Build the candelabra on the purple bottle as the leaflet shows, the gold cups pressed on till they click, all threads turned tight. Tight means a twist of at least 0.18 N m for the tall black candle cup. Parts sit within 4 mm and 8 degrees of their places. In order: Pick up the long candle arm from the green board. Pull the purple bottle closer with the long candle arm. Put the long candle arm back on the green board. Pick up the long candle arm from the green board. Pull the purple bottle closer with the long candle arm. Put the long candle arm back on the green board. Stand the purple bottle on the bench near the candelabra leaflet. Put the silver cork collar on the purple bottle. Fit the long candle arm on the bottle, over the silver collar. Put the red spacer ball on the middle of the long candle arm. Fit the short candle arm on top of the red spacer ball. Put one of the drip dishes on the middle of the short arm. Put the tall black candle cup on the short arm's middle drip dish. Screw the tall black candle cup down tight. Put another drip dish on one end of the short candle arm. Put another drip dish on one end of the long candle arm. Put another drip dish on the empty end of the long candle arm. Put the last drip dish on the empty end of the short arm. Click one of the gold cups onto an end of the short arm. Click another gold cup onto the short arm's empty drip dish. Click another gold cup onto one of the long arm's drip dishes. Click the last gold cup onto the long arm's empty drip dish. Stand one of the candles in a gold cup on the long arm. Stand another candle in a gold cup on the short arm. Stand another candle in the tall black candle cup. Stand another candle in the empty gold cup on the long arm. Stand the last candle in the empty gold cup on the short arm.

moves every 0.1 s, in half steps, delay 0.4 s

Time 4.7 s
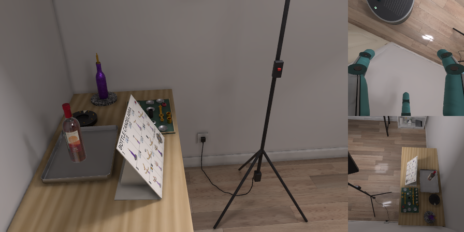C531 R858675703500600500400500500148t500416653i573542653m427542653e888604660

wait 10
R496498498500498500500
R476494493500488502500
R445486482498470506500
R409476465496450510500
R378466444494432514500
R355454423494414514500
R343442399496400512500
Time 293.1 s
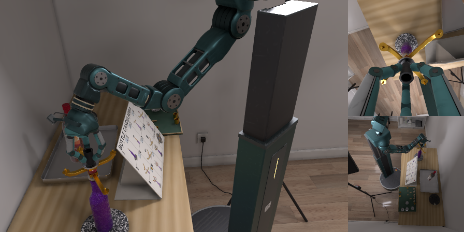C531 R436637421500600500566500575023t500482653i518510653m482510653e494612467

R500500500500384498500
R498498498498386498500t500498500
R500498498498400498500
R500498500498416498500
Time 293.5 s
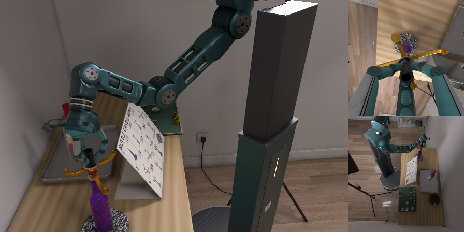C531 R436637421500600501512499599028t500479653i520511653m480511653e491608469

R500498500500426500500t500501500m502499500
R500498500500448500500t500505500i497498501m505497500
hold
R500500502500498500500t500505500i496498500m501500499
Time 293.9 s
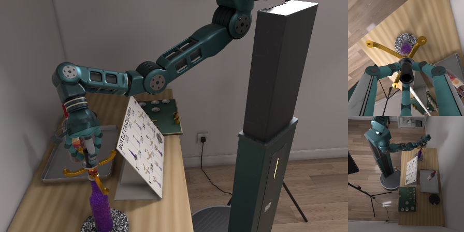C531 R436637421500600501441500581030t500477652i520512652m480512653e483595467

R500500500500506500500t500505500i495497500
R500502500500528500500t500502499i497498499m505497498
R500502500500556500500t500504497i493496496m510494496
R500502502500574500500t500506496i491495495m513493495
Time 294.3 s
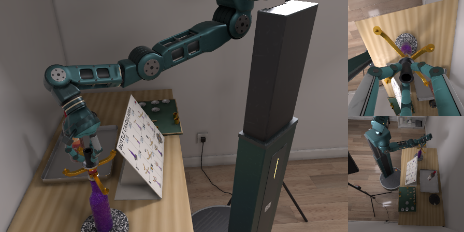C531 R436636421500600501420500560025t500481653i518511653m482511654e479581465

R500500502500590500500t500508497i490495495
R500500502500606500500t500508497m512493495
R502500500500614502500i489494495
R502500500500616502500t500509496i489494494m513493494
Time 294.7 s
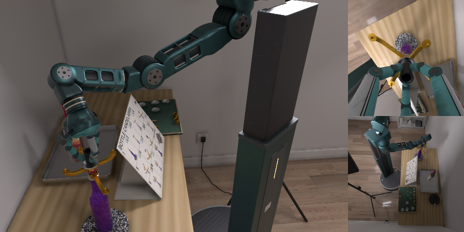C531 R436637421500600501438500579022t500482652i517510653m482510653e481589466

R502500502500614500500
R502500500500612500500t500507497i490495495m511494495
R504500500500576502500t500503498i496498498m504497498
R504500500502528502500t500499500i501500500m499500500
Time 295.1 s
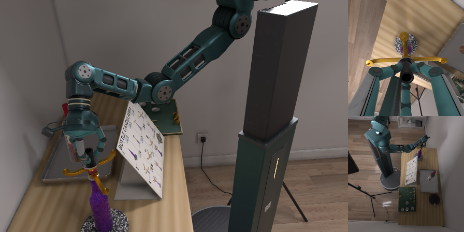C531 R436637421500600501508499600022t500482652i517510653m483510653e488605469

R504500500502468500500t500499500
R502500500502418500500t500499500i501501500m498501500
R500500502500390500500t500498500i501501500m497501500
R500500500500384498500t500498500i502501500m497502500
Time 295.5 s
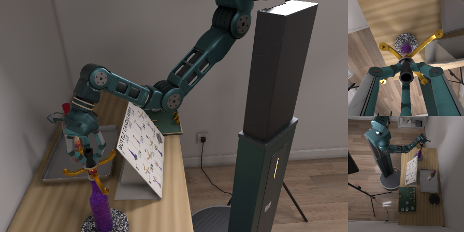C531 R436637421500600500566500575023t500481652i517510653m483510653e494612467

R500500500500384498500
R498498500498384498500t500498500
R500498500498398498500
R500498500498414498500
